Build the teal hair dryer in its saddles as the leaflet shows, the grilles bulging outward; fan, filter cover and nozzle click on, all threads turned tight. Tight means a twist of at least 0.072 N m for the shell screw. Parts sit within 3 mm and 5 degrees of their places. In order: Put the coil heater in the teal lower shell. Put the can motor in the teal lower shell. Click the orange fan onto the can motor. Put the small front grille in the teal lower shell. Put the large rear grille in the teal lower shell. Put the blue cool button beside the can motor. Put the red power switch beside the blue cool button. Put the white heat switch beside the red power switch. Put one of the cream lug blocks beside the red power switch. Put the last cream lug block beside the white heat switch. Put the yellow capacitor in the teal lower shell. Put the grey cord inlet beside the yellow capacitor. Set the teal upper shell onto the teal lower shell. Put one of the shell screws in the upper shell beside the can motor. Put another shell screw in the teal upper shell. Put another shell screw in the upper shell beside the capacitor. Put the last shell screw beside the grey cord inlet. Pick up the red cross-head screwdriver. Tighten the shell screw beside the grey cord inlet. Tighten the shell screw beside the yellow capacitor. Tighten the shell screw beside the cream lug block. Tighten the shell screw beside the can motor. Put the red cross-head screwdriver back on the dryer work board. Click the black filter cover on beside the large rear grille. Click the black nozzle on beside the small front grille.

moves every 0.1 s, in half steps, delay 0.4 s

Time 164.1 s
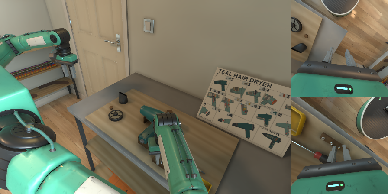C536 R519654349500600500401500490021e523589256 L397613453500600500406500533039e311581480

hold
hold
hold
hold
R498498501499500498497
hold
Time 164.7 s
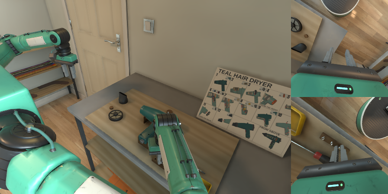C536 R519655349500600500401500490008e523589257 L397613453500600500406500533039e311581480

R497498499500500500500
hold
R499494498
R499488498
R498480501
R498474501
R498474501500502500500
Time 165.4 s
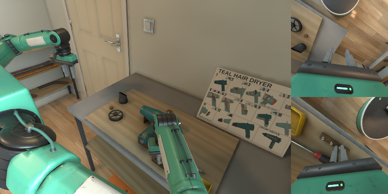C536 R519655349500600500401500490008e523589257 L397613453500600500406500533039e311581480

R498480505500504500500
R499482520500510500500
R499478537500520500500
R500472556500530500500e527506560
R500470575502538499500e531510576
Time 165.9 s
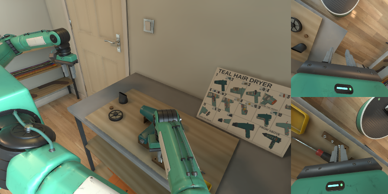C536 R519650349500600500400500490008e523588256 L397613453500600500406500533039e311581480

R500468585502544499500
R498468591502548499500
R500470590502548499500
R499472588502546499500
R499478577502540499500
